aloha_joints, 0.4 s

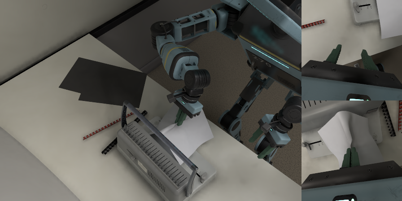R joints 121 27 -81 100 -110 95 76, 577 -109 870, 31 -5 -95, -11 -99 2, 2. L joints 121 55 -78 130 -103 81 47, 478 176 892, 37 -21 -90, -49 -87 0, 60. Torso joints 301. Camera 1242 394 1988, -46 -45 -77, -70 71 0
[2.118, 0.955, -1.364, 2.276, -1.798, 1.410, 0.813, 0.54, 2.111, 0.479, -1.411, 1.747, -1.913, 1.659, 1.334, 0.02, 0.301]

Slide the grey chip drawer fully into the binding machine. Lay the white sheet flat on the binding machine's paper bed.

[2.118, 0.955, -1.363, 2.276, -1.798, 1.410, 0.813, 0.54, 2.015, 0.442, -1.467, 1.707, -2.018, 1.573, 1.353, 0.04, 0.301]
